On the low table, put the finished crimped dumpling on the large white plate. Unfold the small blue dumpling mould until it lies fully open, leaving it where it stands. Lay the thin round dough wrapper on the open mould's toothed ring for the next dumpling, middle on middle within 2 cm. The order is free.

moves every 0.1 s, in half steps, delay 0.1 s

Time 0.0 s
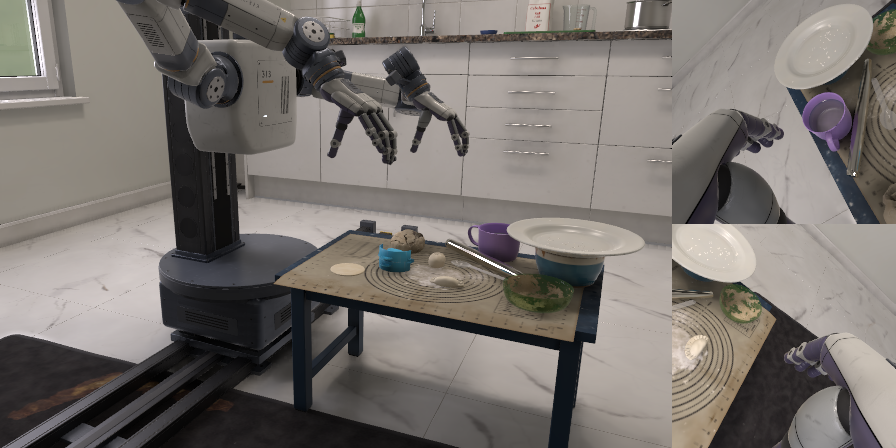C516 R510541508500600500590500456096t515488623i521606624m504606625r487607622l472604602e413461501 L559551590500600500410500544096t515512623i521394624m504394625r487393622l472396602e555525679

hold
B500500497
B500500489
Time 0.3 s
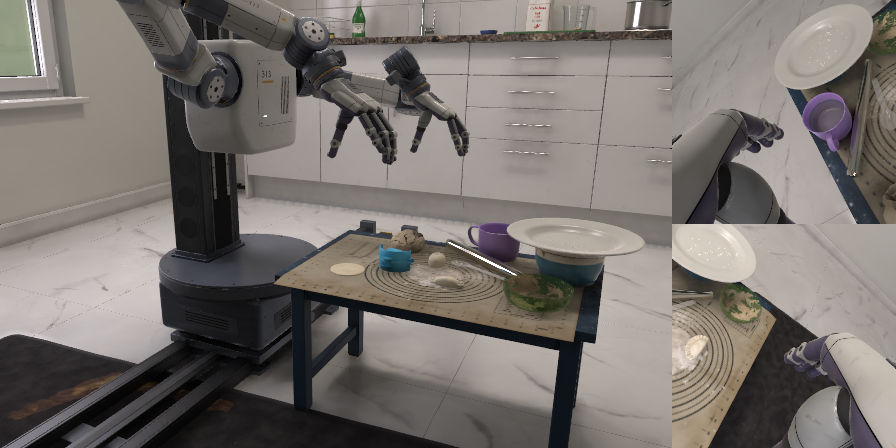C516 R510541508500600500590500456096t515488623i521606624m504606625r487607622l472604602e413461501 L559551590500600500410500544096t515512623i521394624m504394625r487393622l472396602e555525679

B500500477
B500500465
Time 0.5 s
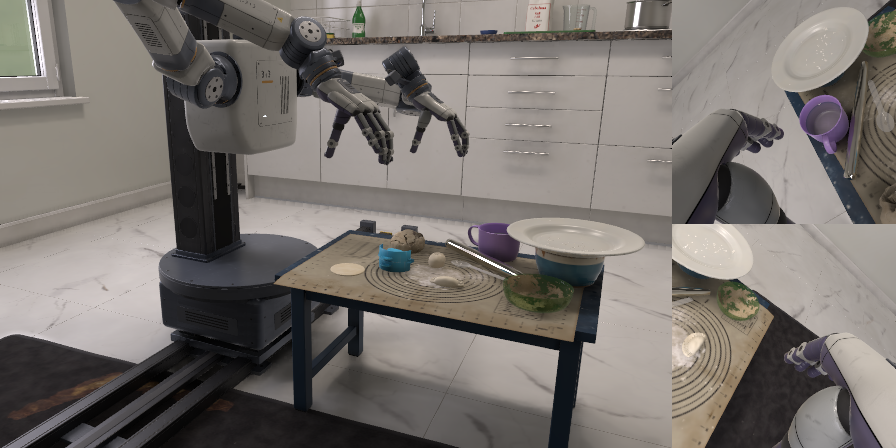C516 R507541506500600500589500454096t515488623i521606624m504606625r487607622l472604602e411461501 L559551587500600500411500546096t515512623i521394624m504394625r487393622l472396602e555525678

B500500455
B500500447
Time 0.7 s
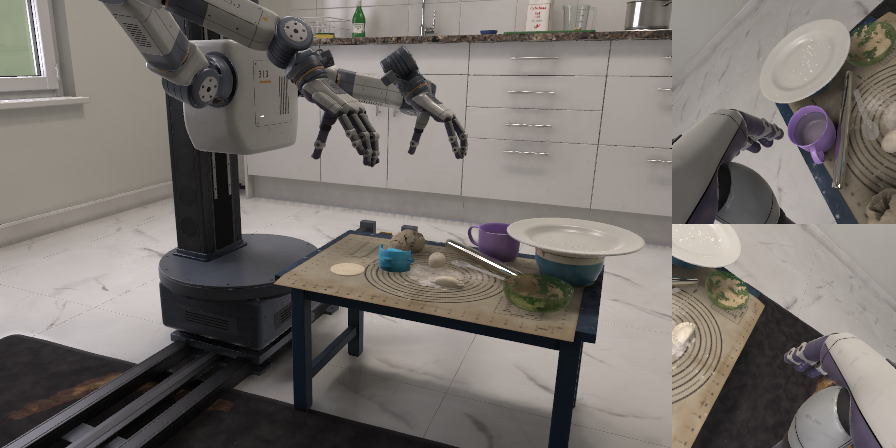C516 R500541502500600500586500449096t515488623i521606624m504606625r487607622l472604602e404461502 L556551579500600500414500551096t515512623i521394624m504394625r487393622l472396602e558525671

B500500438
B500500432
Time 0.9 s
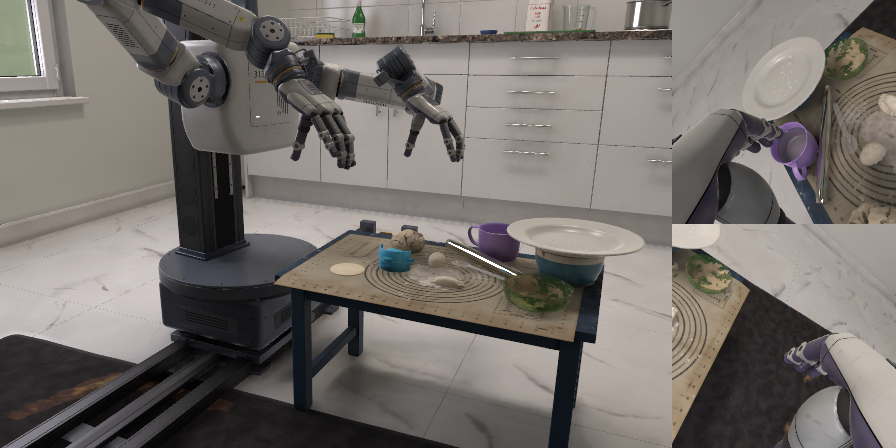C516 R489541497500600500582500442096t515488623i521606624m504606625r487607622l472604602e395461505 L551551569500600500419500558096t515512623i521394624m504394625r487393622l472396602e560525661

B500500426
B500500423
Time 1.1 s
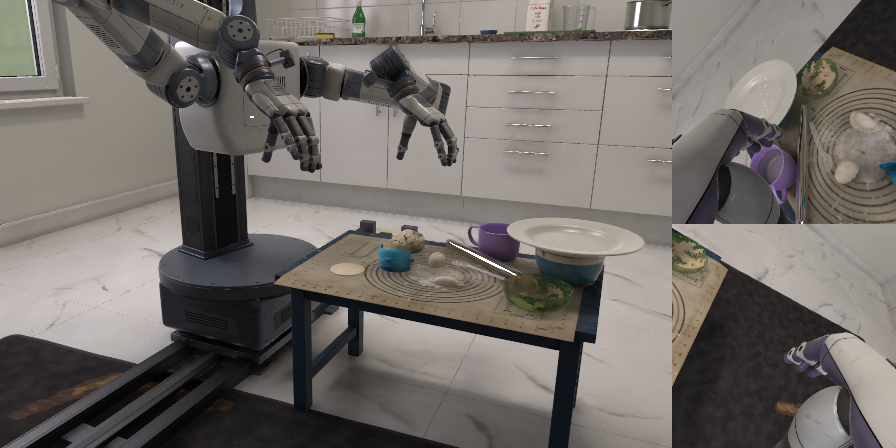C516 R475541491500600500575500434096t515488623i521606624m504606625r487607622l472604602e382461509 L544551556500600500425500566096t515512623i521394624m504394625r487393622l472396602e563525648

B500500422
B500500422
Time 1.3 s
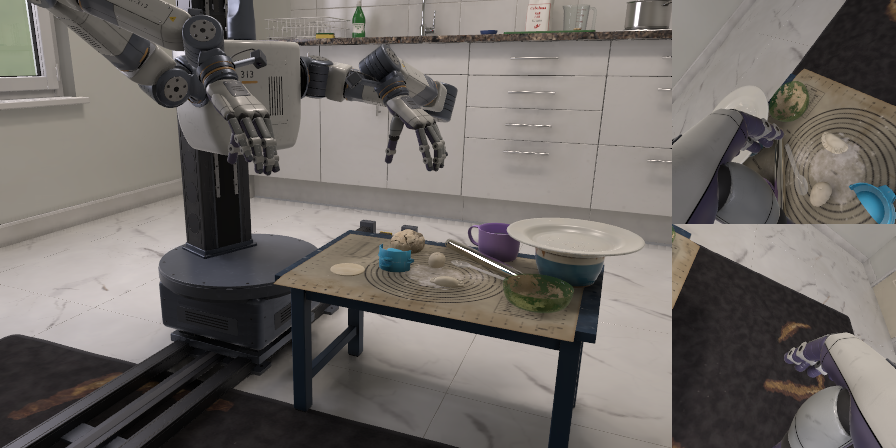C516 R458541487500600500567500425096t515488623i521606624m504606625r487607622l472604602e369461515 L535551544500600500434500575096t515512623i521394624m504394625r487393622l472396602e564525632

B500500424
B500500427
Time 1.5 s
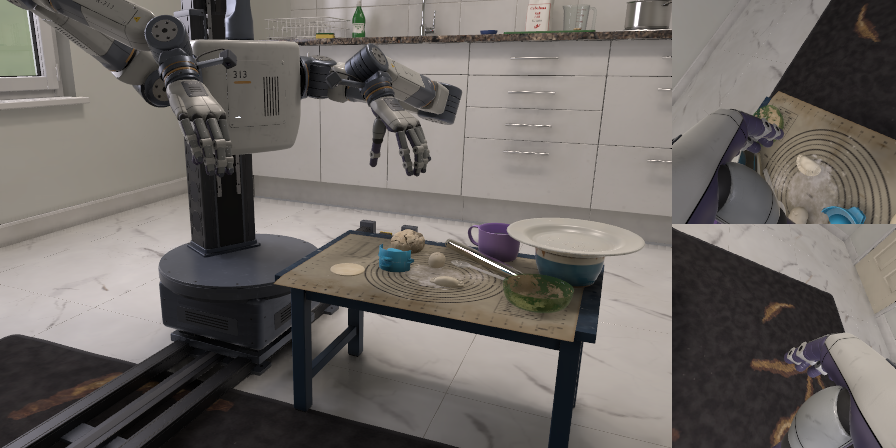C516 R442541485500600500557500418096t515488623i521606624m504606625r487607622l472604602e356462523 L524551532500600500443500582096t515512623i521394624m504394625r487393622l472396602e564525616

B500500432
B500500440
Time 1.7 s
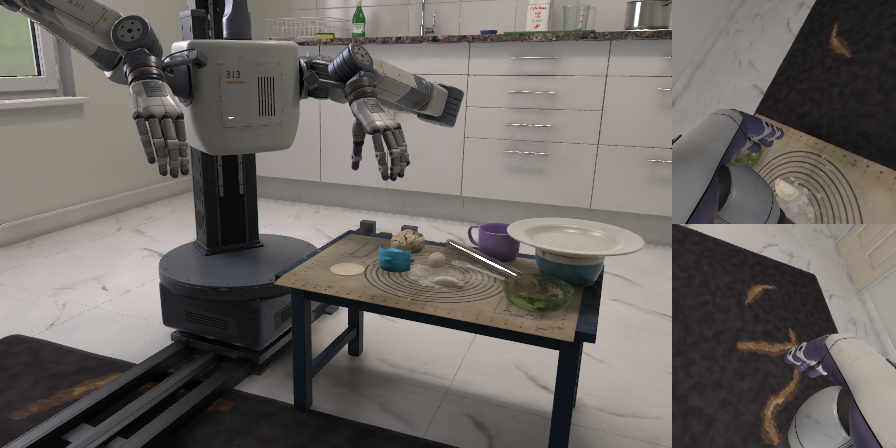C516 R426541484500600500548500412096t515488623i521606624m504606625r487607622l472604602e344462533 L513551522500600500452500588096t515512623i521394624m504394625r487393622l472396602e562525601

B500500448
B500500457
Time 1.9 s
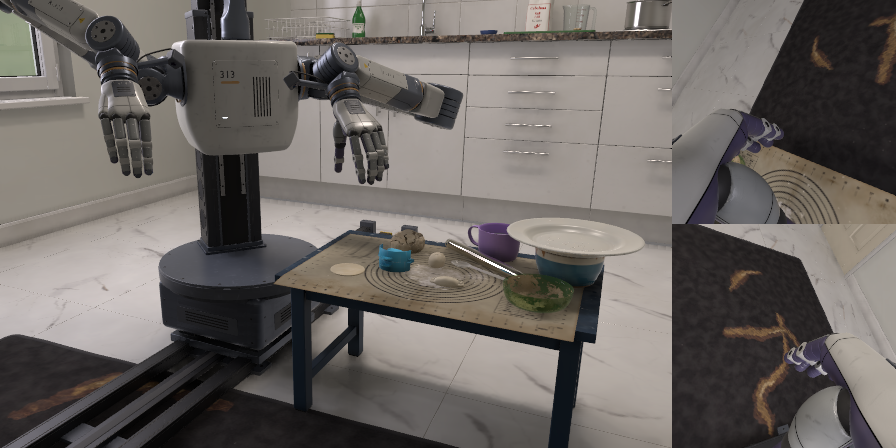C516 R413541485500600500540500408096t515488623i521606624m504606625r487607622l472604602e336462541 L504551516500600500460500592096t515512623i521394624m504394625r487393622l472396602e559525589

B500500468
B500500478
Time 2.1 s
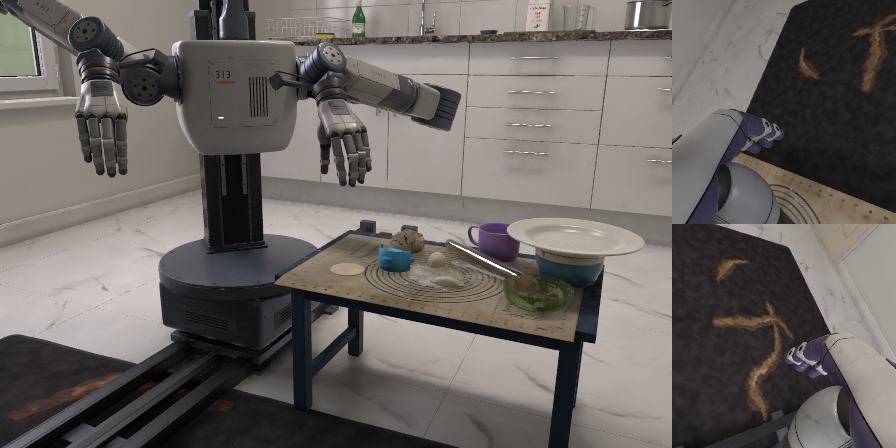C516 R405541487500600500535500406096t515488623i521606624m504606625r487607622l472604602e330461548 L497551511500600500465500594096t515512623i521394624m504394625r487393622l472396602e556525581

B500500490
hold
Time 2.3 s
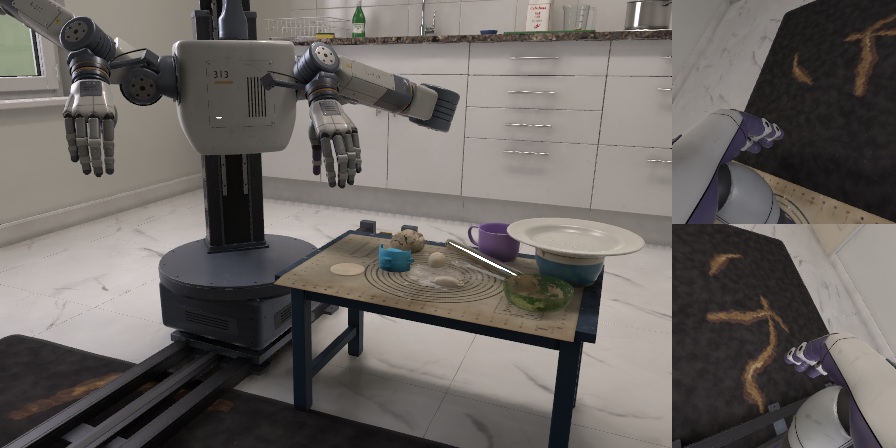C516 R401541487500600500532500405096t515488623i521606624m504606625r487607622l472604602e327461551 L493551510500600500468500595096t515512623i521394624m504394625r487393622l472396602e554525576

hold
L521508504500508500500t500491501i500509501m500509500r500510500l500507504 B500500500
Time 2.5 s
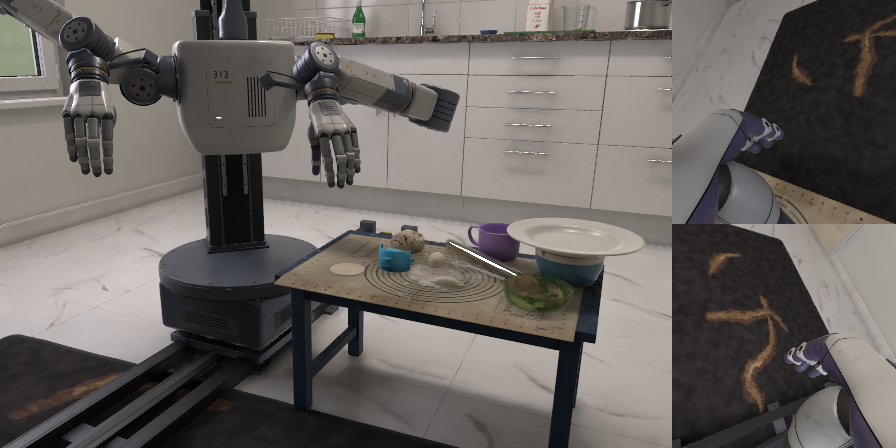C516 R401541487500600500532500405096t515488623i521606624m504606625r487607622l472604602e327461552 L493551510500600500468500595096t515512623i521394624m504394625r487393622l472396602e554525576

L543518507500516500500t500489501i500512501m500512500r500512500l500509505
L572530511500524500500t500488501i500514501m500512500r500512500l500509504
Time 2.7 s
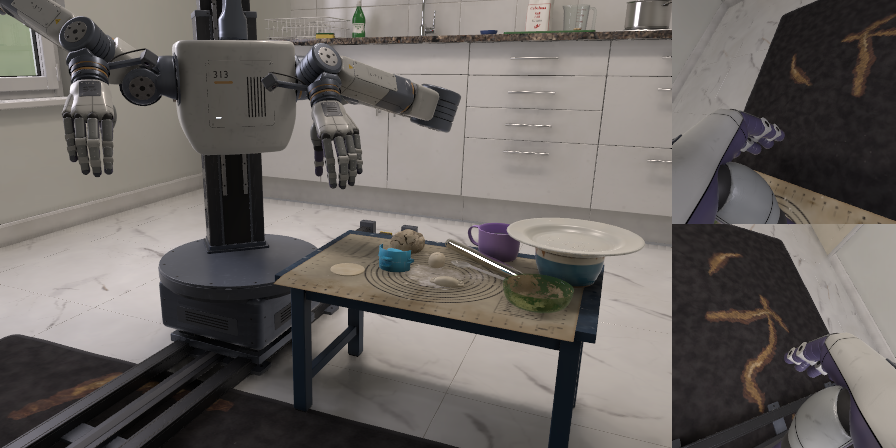C516 R401541487500600500532500405096t515488623i521606624m504606625r487607622l472604602e327461552 L496552510500600500471500596094t515508624i521400625m504398625r488398622l472399604e555526577

L589538513500530500500t500488500i500511500m500512500r500512500l501510504
L600542515500534500500t500488500i500512500m500512500r500512500l500508503
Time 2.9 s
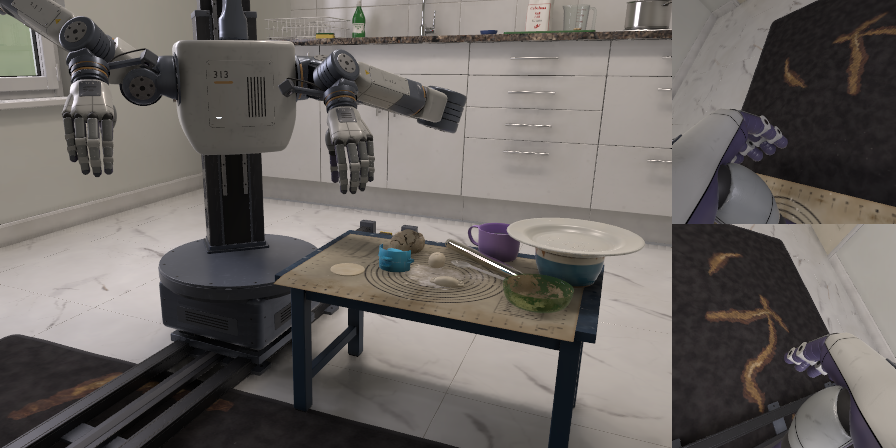C516 R401541487500600500532500405096t515488623i521606624m504606625r487607622l472604602e327461552 L503555511500600500480500598078t515500624i521408626m504406625r488406622l472405607e560527584

L603542515499536502500t500492500i500503500m500507500r500506500l500509502
L603542515499536502500t500490500i500504500r500506500
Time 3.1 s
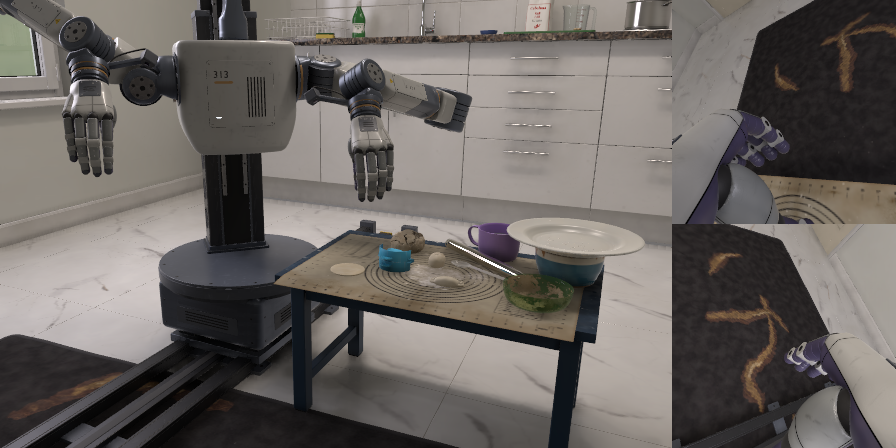C516 R401541487500600500532500405096t515488623i521606624m504606625r487607622l472604602e327461552 L513559513500600501492500600063t515493624i521415626m504414625r488414622l472410609e565528595

L603542515500536500500t500496500i500503500m500504500
L603544517500536500500t500491500i500506500m500503500l500501500e524484580
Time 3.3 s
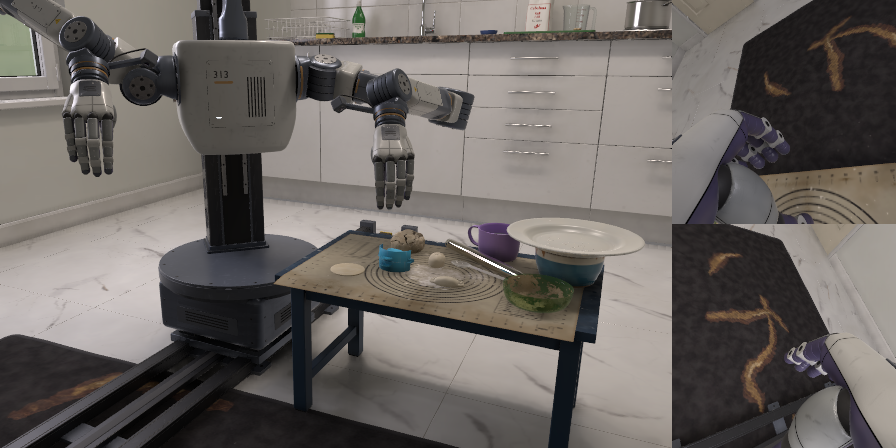C516 R401541487500600500532500405096t515488623i521606624m504606625r487607622l472604602e327461552 L524564515500600500505500600058t515488624i521415626m504415625r488416622l472415609e569528606

L602544516500536500500t501479497i500513499m500508499l500501500
L596552515500532500500t500496500i500503500m500502500
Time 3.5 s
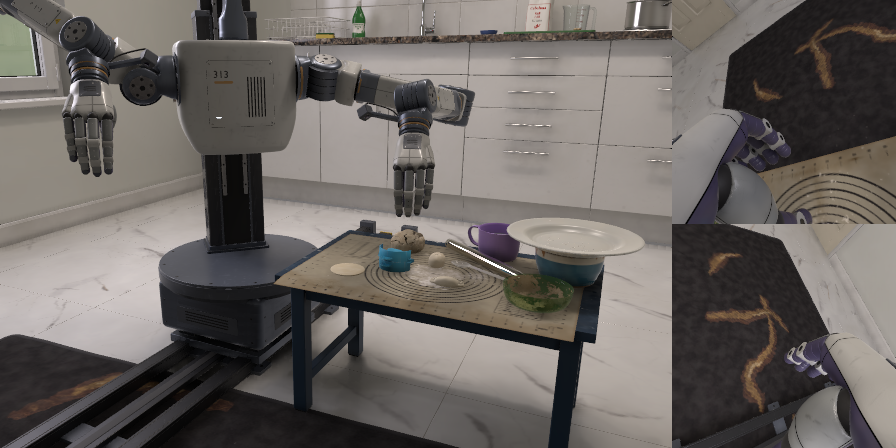C516 R401541487500600500532500405096t515488623i521606624m504606625r487607622l472604602e327461552 L534568517500600501517499598051t515485624i521419626m504418625r488418622l472415609e572527614

L585560513498530499500t500507500i500497500
L570572510498524499500
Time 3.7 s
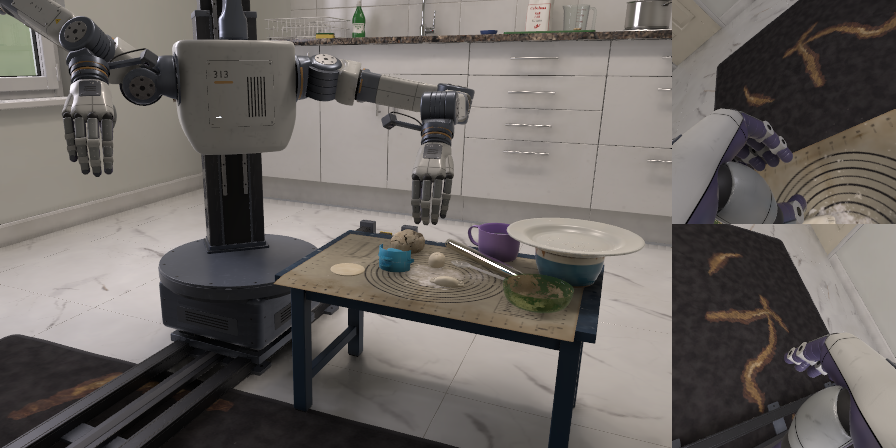C516 R401541488500600500532500405096t515488623i521606624m504606625r487607622l472604602e327461552 L543573518500600501528499596039t516476624i521424625m504421625r488418622l473416609e573526619

L554576509500516500500i500496500m500499500
L537572505500510500500m500499500
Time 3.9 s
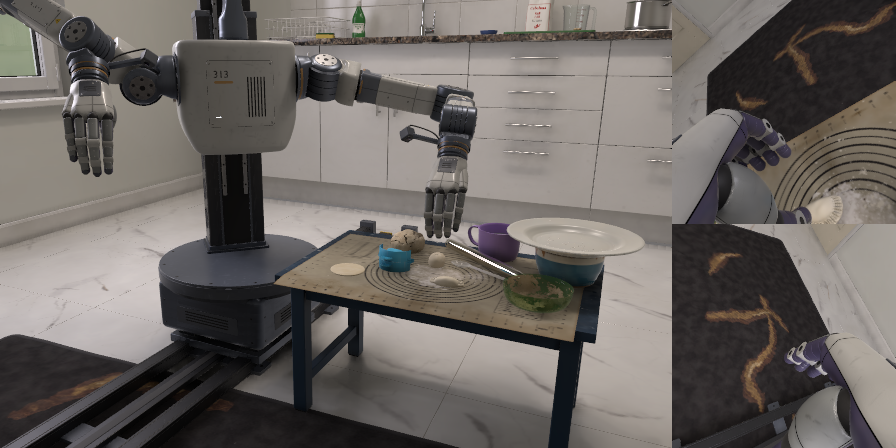C516 R401541488500600500532500405096t515488623i521606624m504606625r487607622l472604602e327461552 L550581519500600500535500594052t515486624i521419626m504419625r488418622l473416609e573527621

L527558503500508500500
L515534503
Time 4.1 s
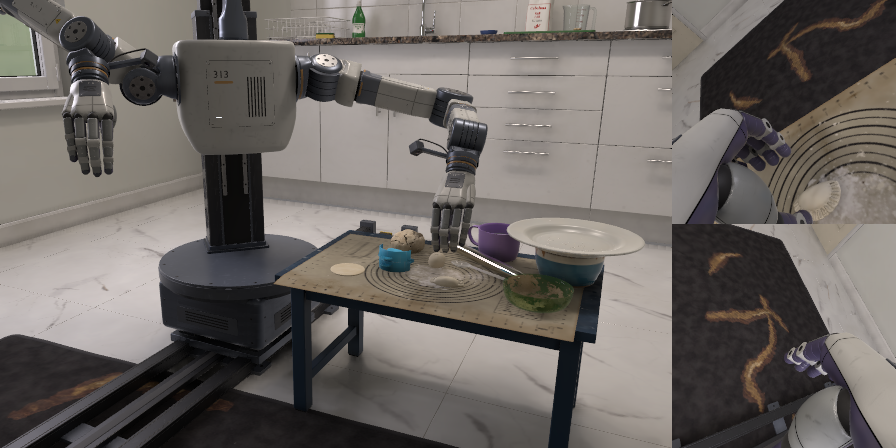C516 R401541487500600500532500405096t515488623i521606624m504606625r487607622l472604602e327461552 L553588520500600500538500592054t515488624i521419626m504419625r488418622l473416609e572529622

L506514502
hold
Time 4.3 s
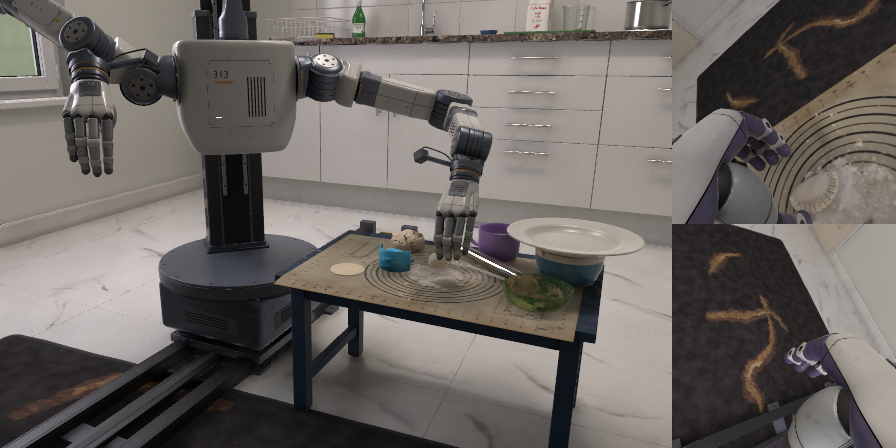C516 R401541487500600500532500405096t515488623i521606624m504606625r487607622l472604602e327461552 L554591520500600500540500592054t515488624i521419626m504419625r488418622l473416609e572531622

hold
L501518498500502500500
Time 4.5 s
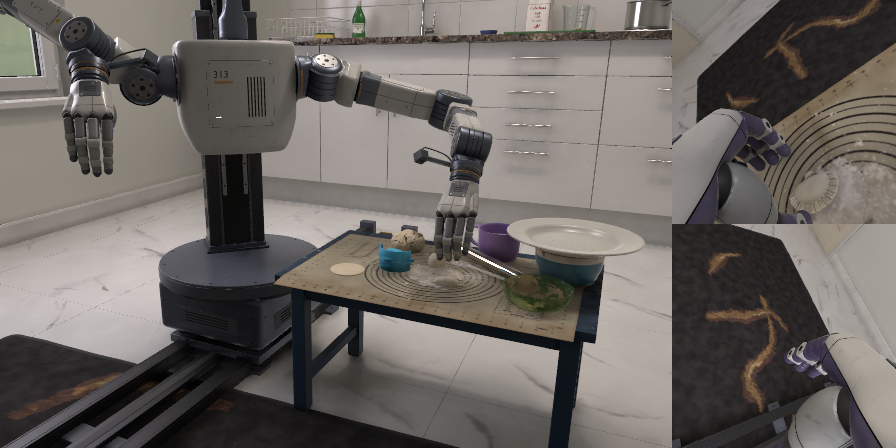C516 R401541487500600500532500405096t515488623i521606624m504606625r487607622l472604602e327461552 L555591520500600500540500592054t515488624i521419626m504419625r488418622l473416609e572531622

L501536498500506500500
L499548497500506500500
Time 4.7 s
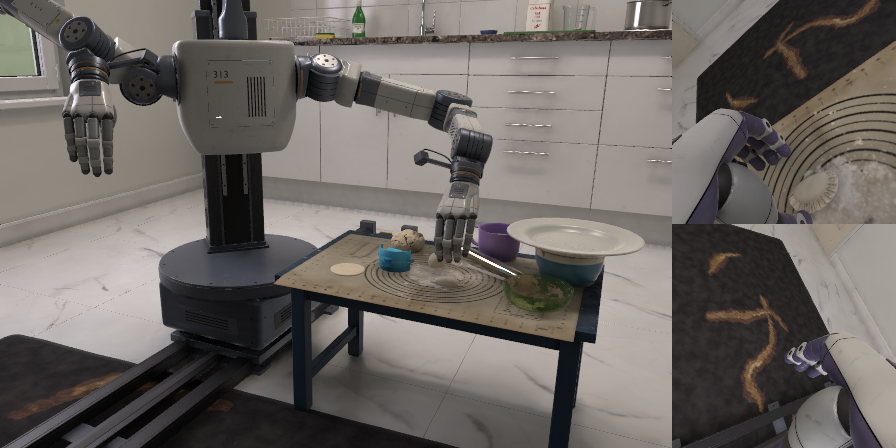C516 R401541488500600500532500405096t515488623i521606624m504606625r487607622l472604602e327461552 L555593520500600500540500591054t515488624i521419626m504419625r488418622l473416609e572531622

L499546497
L501542498500502500500
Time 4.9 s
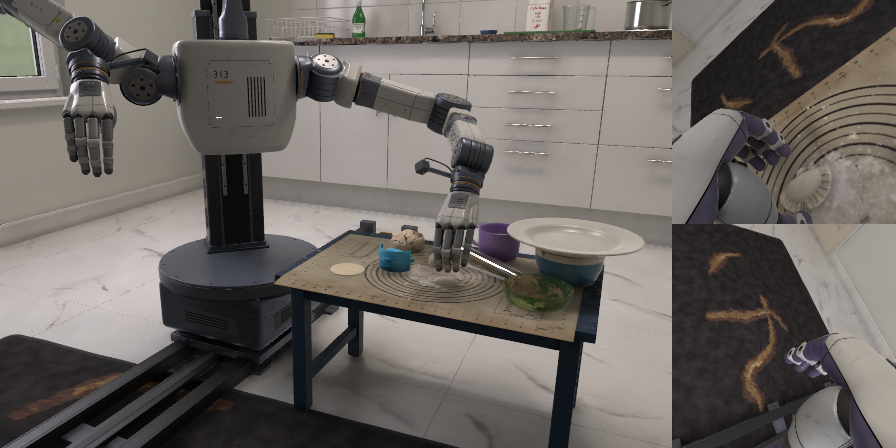C516 R401541487500600500532500405096t515488623i521606624m504606625r487607622l472604602e327461552 L555597520500600500542500591054t515488624i521419626m504419625r488418622l473416609e571533621

L500538500
L500524500
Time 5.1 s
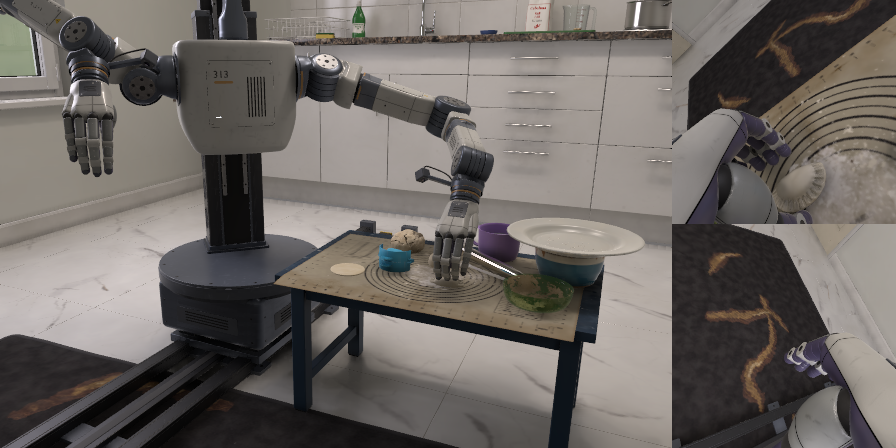C516 R401541487500600500532500405096t515488623i521606624m504606625r487607622l472604602e327461552 L555602520500600501543500590054t515488624i521419626m504419625r488418622l473416609e570535620

hold
hold
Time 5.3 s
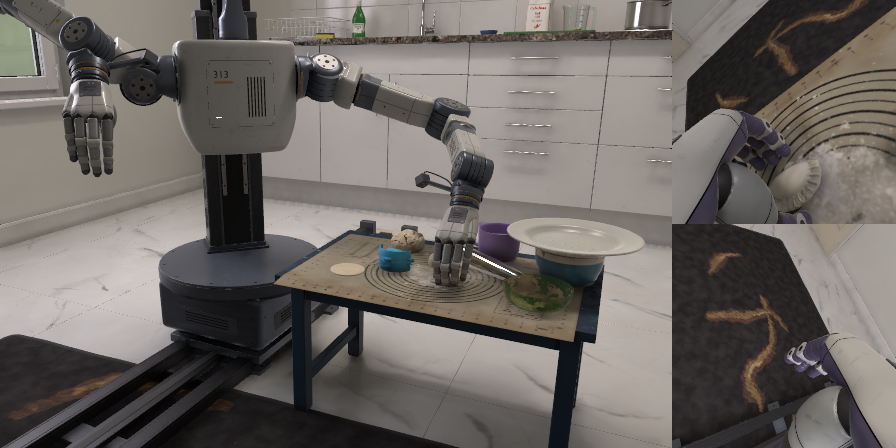C516 R401541487500600500532500405096t515488623i521606624m504606625r487607622l472604602e327461552 L555604520500600500543500590054t515488624i521419626m504419625r488418622l473416609e570536619

hold
L500508500
L500516500t500494500i500506500m500506500r500506500l500505500
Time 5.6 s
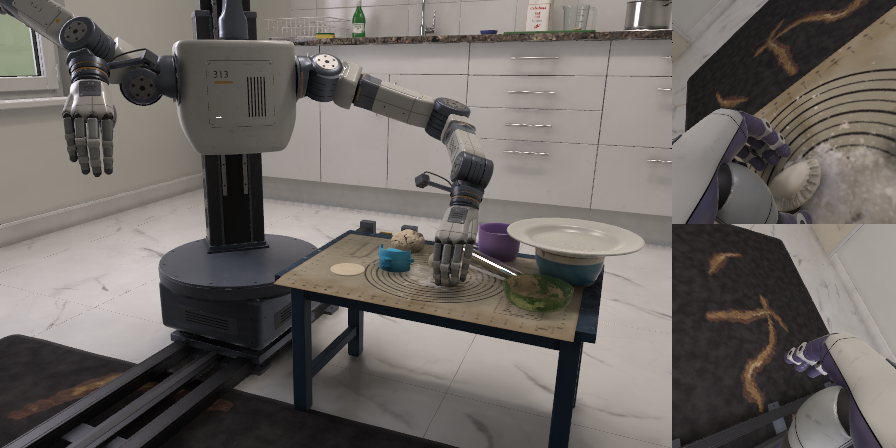C516 R401541487500600500532500405096t515488623i521606624m504606625r487607622l472604602e327461552 L555604520500600500543500590054t515488624i521419626m504419625r488418622l473416609e570536619

L500514500t500487500i500512500m500512500r500512500l500511500
Li500512500m500512500r500512500l500511500
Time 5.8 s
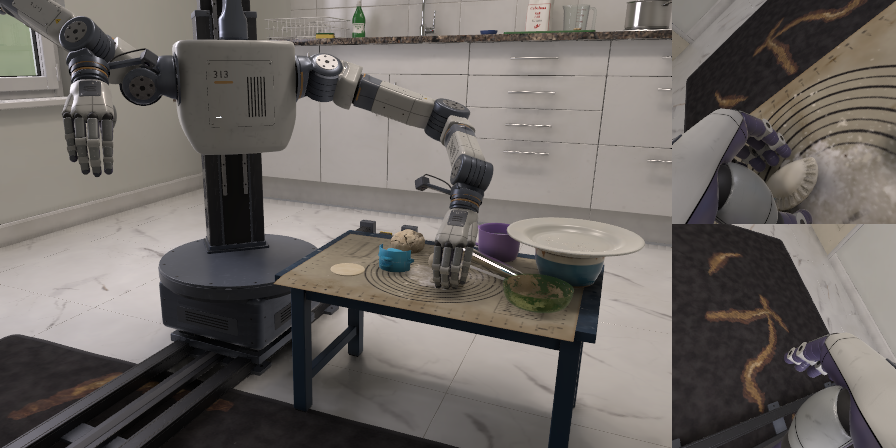C516 R401541487500600500532500405096t515488623i521606624m504606625r487607622l472604602e327461552 L555606520500600501543500590049t515485624i521421626m504421625r488421622l473419609e570537619

Lt500489500i500513500m500512500r500512500l500511500
Lt500492500i500506500m500505500r500505500l500504500
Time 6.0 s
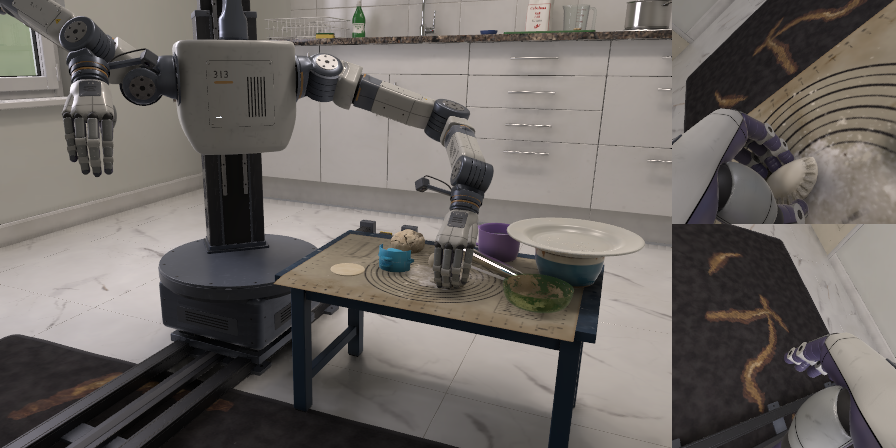C516 R401541487500600500532500405096t515488623i521606624m504606625r487607622l472604602e327461552 L555606520500600500543500590032t515477624i521430626m504430625r488429622l473427609e570537619

Lt500497500i500506500m500505500r500505500l500505500
Lt500496500m500503500r500503500l500504500
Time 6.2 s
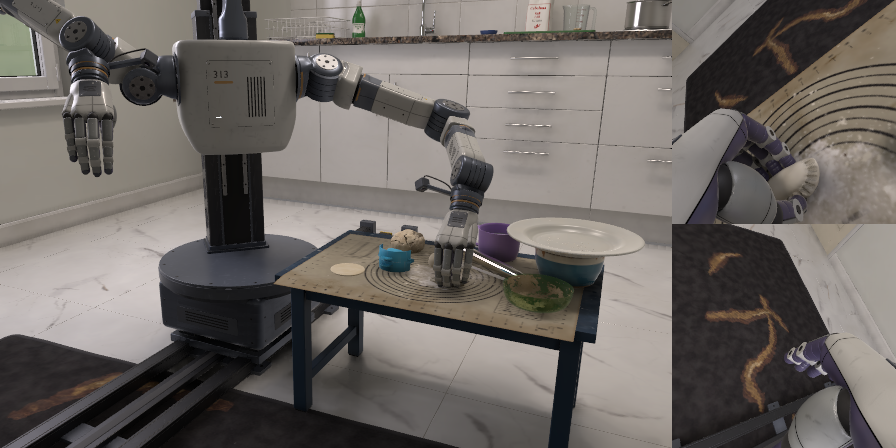C516 R401541487500600500532500405096t515488623i521606624m504606625r487607622l472604602e327461552 L555606520500600500543500590024t515473625i521434626m504434626r488433622l473430610e570537619

Lt500498499i500504499m500502499r500508500l500508500
Lt500495499i500504499m500502499r500507500l500508500
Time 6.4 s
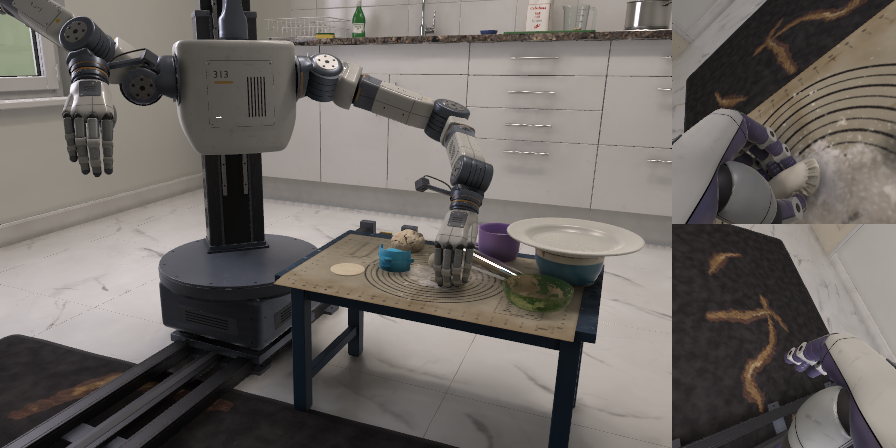C516 R401541487500600500532500405096t515488623i521606624m504606625r487607622l472604602e327461552 L555606520500600500543500590022t515473625i521436626m504435626r488435622l473433610e570537619

Lt500495499i500504499m500502499r500506500
hold
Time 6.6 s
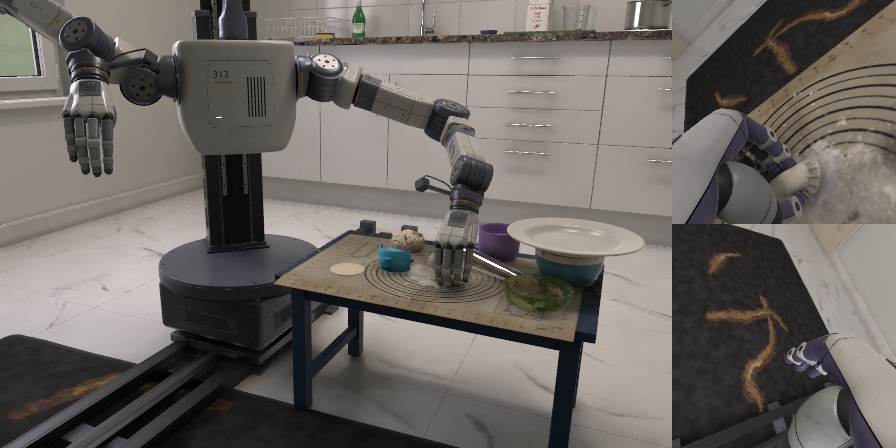C516 R401541487500600500532500405096t515488623i521606624m504606625r487607622l472604602e327461552 L555606520500600500543500590019t515471624i521438625m504436625r488440622l472439610e570537619

hold
Ll500501500
Lm500501500r500501500
L500494500
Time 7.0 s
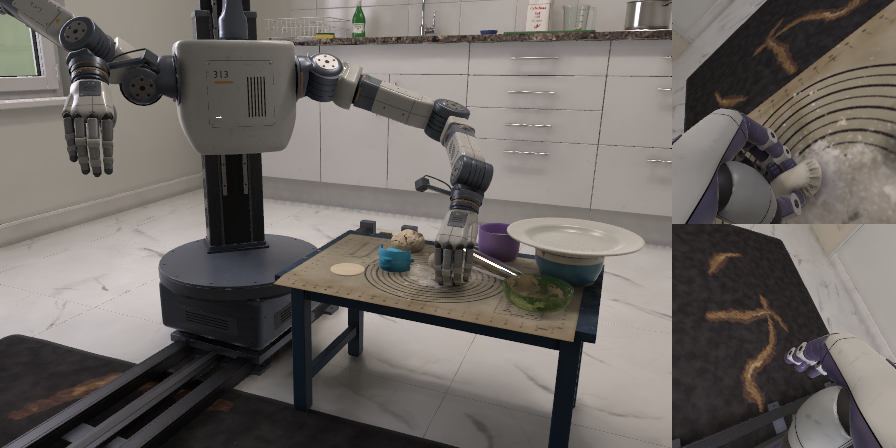C516 R401541487500600500532500405096t515488623i521606624m504606625r487607622l472604602e327461552 L555606520500600500543500590016t515469624i521439625m504437625r488442622l473441610e570537619

L500480500t500499500e506484502
L500462500r500501500l500501500
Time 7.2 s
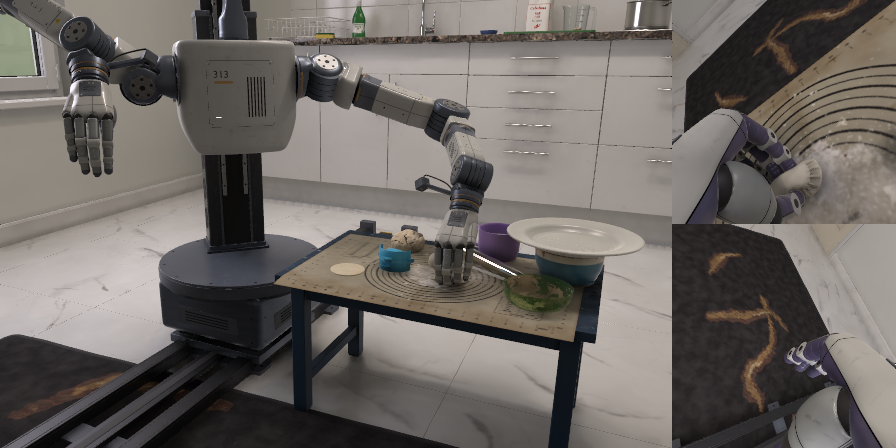C516 R401541487500600500532500405096t515488623i521606624m504606625r487607622l472604602e327461552 L555605520500600500543500590016t515469624i521439625m504437625r487442622l473441610e570537619

L500444500
L500438500i500501500
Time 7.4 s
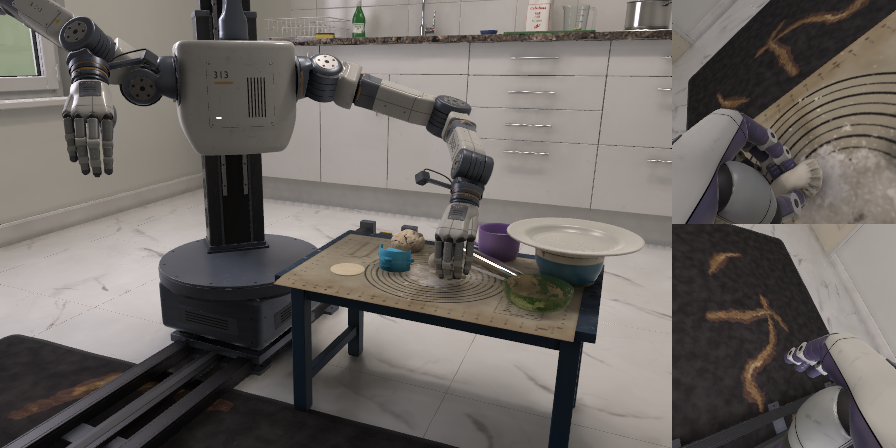C516 R401541487500600500532500405096t515488623i521606624m504606625r487607622l472604602e327461552 L555601520500600500543500590016t515469624i521439625m504438625r487443622l473441610e571535619

L500440500t499500500r500501499
L500456500
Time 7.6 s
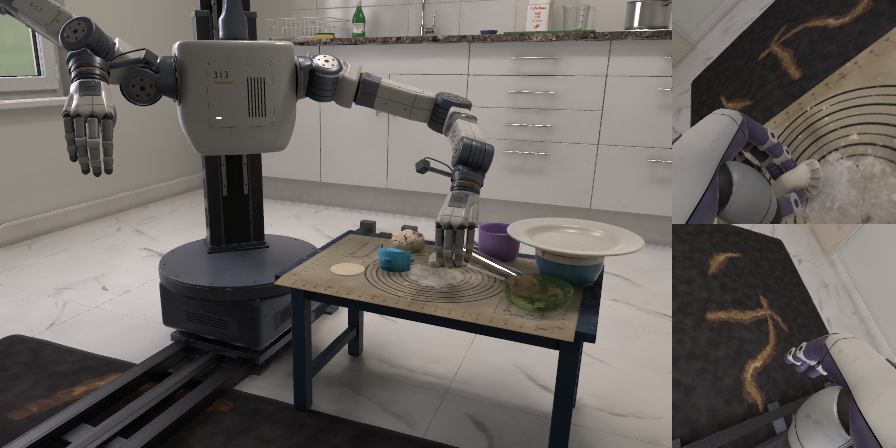C516 R401541487500600500532500405096t515488623i521606624m504606625r487607622l472604602e327461552 L555594520500600500543500590016t515469624i521440625m504438625r487443622l473442610e571533620

L500476500
L500494500500500500500r500501500
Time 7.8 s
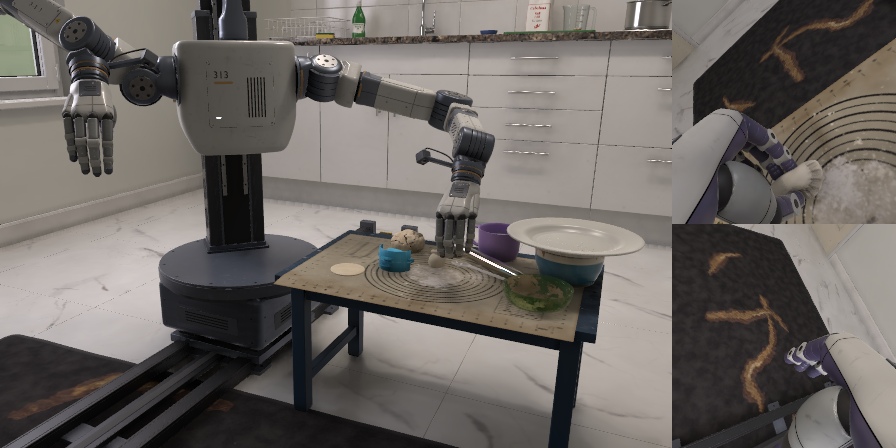C516 R401541487500600500532500405096t515488623i521606624m504606625r487607622l472604602e327461552 L555590520500600500543500590016t515470624i521440625m504438625r487444621l473442609e572531621

hold
hold
hold
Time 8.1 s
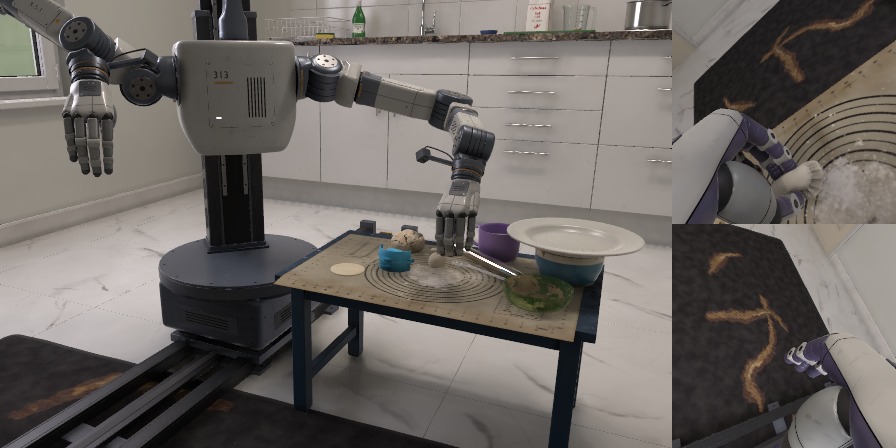C516 R401541487500600500532500405096t515488623i521606624m504606625r487607622l472604602e327461552 L555590520500600500543500590016t515470624i521440625m504438625r487444622l473442609e572531621

L516478501500498500500
L537454502500494500500
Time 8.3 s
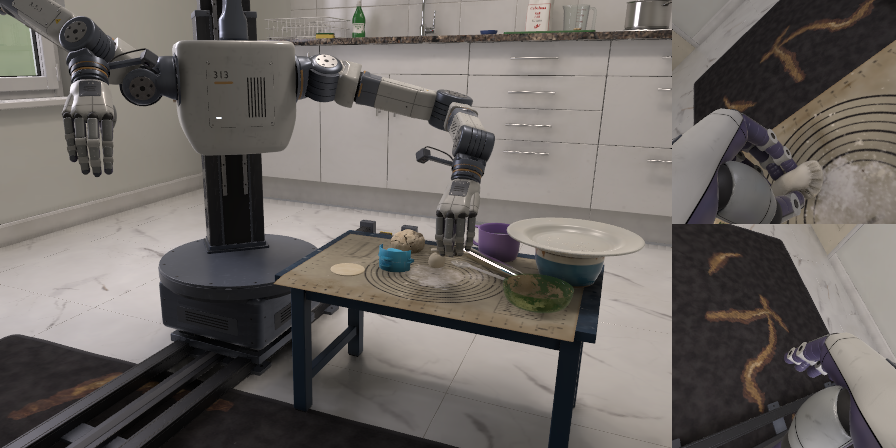C516 R401541487500600500532500405096t515488623i521606624m504606625r487607622l472604602e327461552 L555590520500600500543500590016t515470624i521440625m504438625r487444622l473442609e572531621

L556432506500492500500
L568424506500490500500
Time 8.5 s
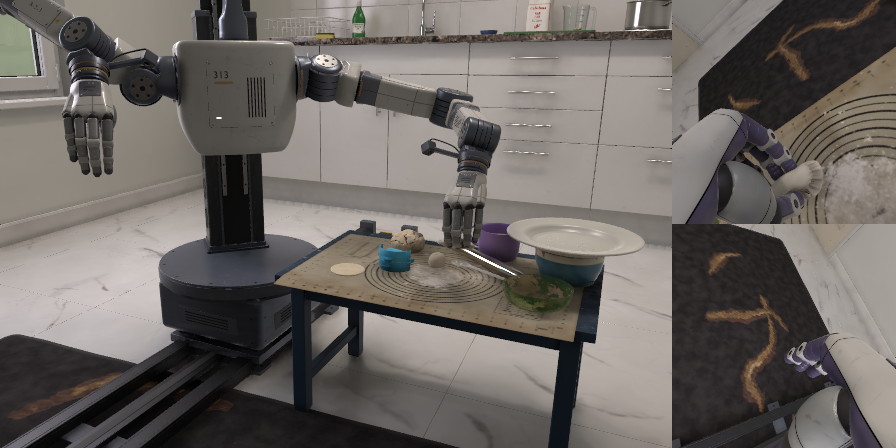C516 R401541487500600500532500405096t515488623i521606624m504606625r487607622l472604602e327461552 L559584520500600500541500591016t515470624i521440625m504438625r487444622l473442609e572529622

L584430507500488500500
L597444509500484500500
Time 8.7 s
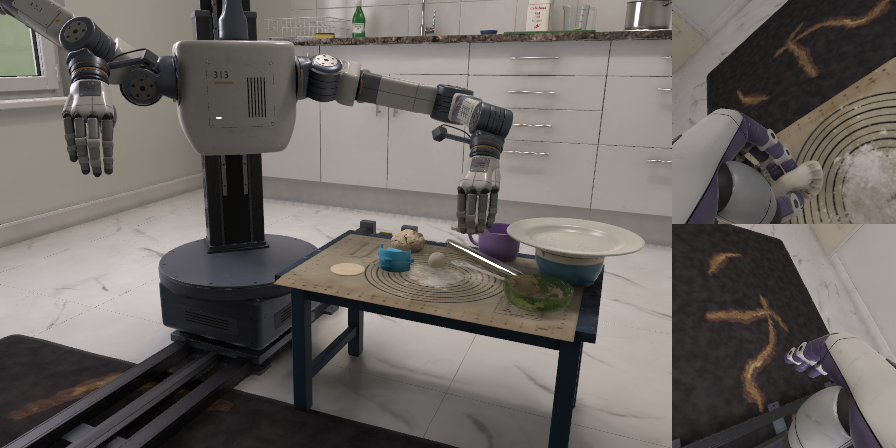C516 R401541487500600500532500405096t515488623i521606624m504606625r487607622l472604602e327461552 L566577521500600500537500593016t515470624i521440625m504438625r487444621l473442609e573527623

L605468511500484500500
L609486509500484500500e502488494
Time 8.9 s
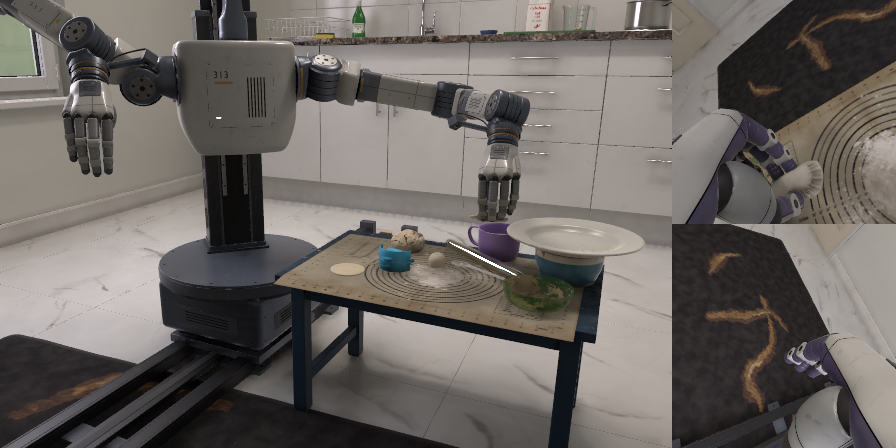C516 R401541487500600500532500405096t515488623i521606624m504606625r487607622l472604602e327461552 L577572522500600500532500595016t515470624i521440625m504438625r487444621l473442609e573525624

L613500509501482498500
L613504509501482498500
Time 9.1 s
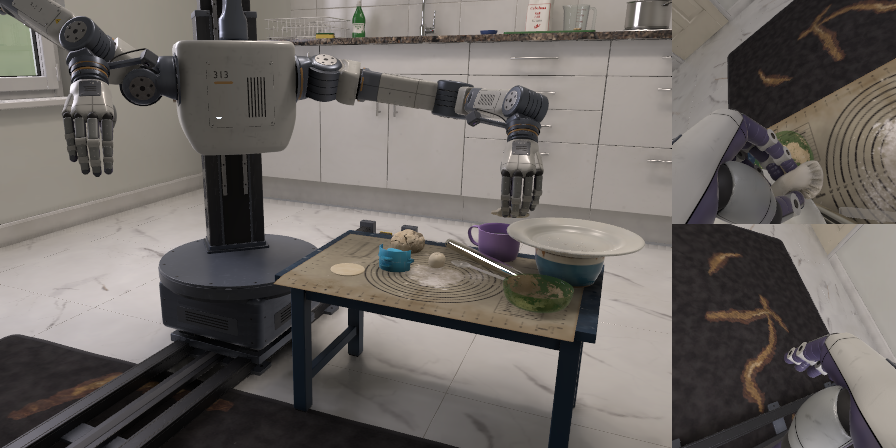C516 R401541487500600500532500405096t515488623i521606624m504606625r487607622l472604602e327461552 L588571523499600500527500596016t515470624i521440625m504438625r487444621l473442609e574524624

L612506511500482500500
L610508510500484500500
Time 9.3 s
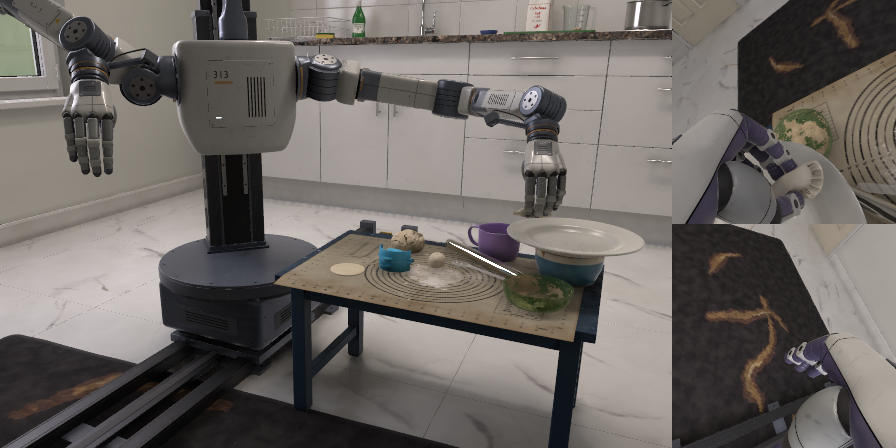C516 R401541487500600500532500405096t515488623i521606624m504606625r487607622l472604602e327461552 L599571525500600501521500598016t515470624i521440625m504438625r487444621l473442609e573523622

L594520509501486498500
L572534507499488497500
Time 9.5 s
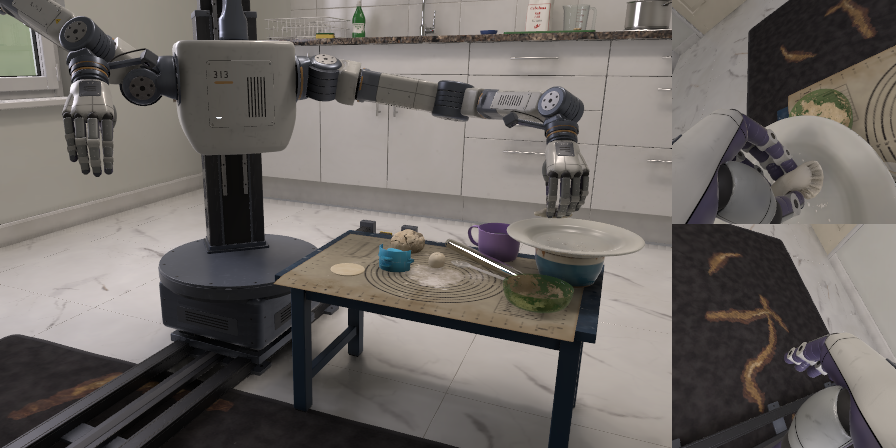C516 R401541488500600500532500405096t515488623i521606624m504606625r487607622l472604602e327461552 L610572526499600500515500599016t515470624i521440625m504438625r487444621l473442609e573524618

L543546504
L518552502
